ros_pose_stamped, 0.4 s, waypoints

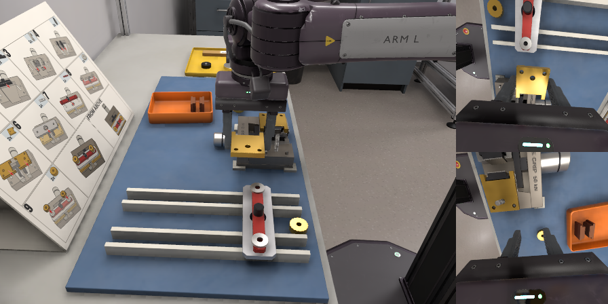R 471 -104 87, 0 0 -100, 100 1 0, 42. L 476 125 101, 0 0 -100, 100 2 0, 58. Base. Camera 490 641 450, 3 -81 -59, -100 -5 2
right_pose: {position: {x: 0.4715, y: -0.1036, z: 0.0866}, orientation: {x: -0.702, y: -0.712, z: 0.000, w: 0.003}}
right_gripper: {position: 0.0417}
left_pose: {position: {x: 0.4763, y: 0.1248, z: 0.1013}, orientation: {x: 0.701, y: 0.713, z: 0.000, w: 0.002}}
left_gripper: {position: 0.0577}
base: {forward: 0.0000, left: 0.0000, turn_left: 0.000}

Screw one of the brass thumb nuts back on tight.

right_pose: {position: {x: 0.4967, y: -0.1402, z: 0.0563}, orientation: {x: -0.705, y: -0.709, z: -0.004, w: 0.000}}
left_pose: {position: {x: 0.4232, y: 0.0578, z: 0.1116}, orientation: {x: 0.700, y: 0.714, z: 0.001, w: 0.001}}
left_gripper: {position: 0.0477}
base: {forward: -0.0001, left: 0.0001, turn_left: 0.001}
